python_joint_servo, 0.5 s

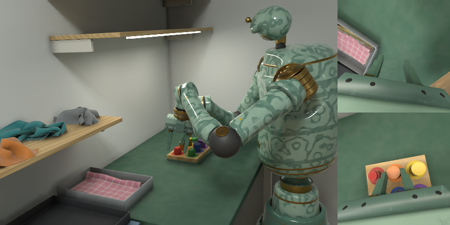R joints 31 19 -41 120 57 -139 113, 472 -154 71, 48 -15 -86, -31 -95 -1, 34. L joints 65 36 -57 117 110 -136 26, 470 164 151, 21 0 -98, -98 0 -21, 51. Torso joints 311. Base. Camera 331 1336 579, 13 -96 -24, -99 -12 -5
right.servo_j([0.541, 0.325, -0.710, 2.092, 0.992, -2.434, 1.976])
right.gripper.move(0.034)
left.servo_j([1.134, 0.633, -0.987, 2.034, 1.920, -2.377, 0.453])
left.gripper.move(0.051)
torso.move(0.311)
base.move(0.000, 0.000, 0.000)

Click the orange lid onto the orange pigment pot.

right.servo_j([0.542, 0.347, -0.725, 2.072, 0.965, -2.370, 1.952])
right.gripper.move(0.000)
left.servo_j([1.134, 0.629, -0.987, 2.027, 1.919, -2.377, 0.450])
